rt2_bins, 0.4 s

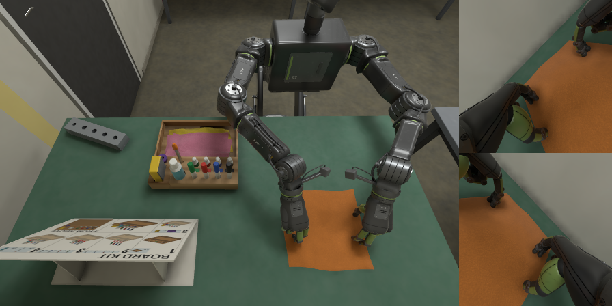R 690 -109 15, 0 0 -100, 98 21 0, 60, tips 15 9 124, 23 85 126, 6 84 125, -10 40 66, -22 39 59. L 698 91 15, 0 -1 -100, -98 20 0, 61, tips 15 -9 125, 24 -84 126, 6 -85 125, -10 -40 66, -21 -39 59. Base. Camera 872 -295 760, -51 -2 -86, -1 100 -2

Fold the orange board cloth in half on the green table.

0 130 128 127 128 128 128 149 128 133 128 128 125 128 128 124 128 128 128 128 128 128 128 130 128 127 128 128 128 143 128 124 128 128 132 128 128 132 128 128 128 128 128 128 128 128 128 128
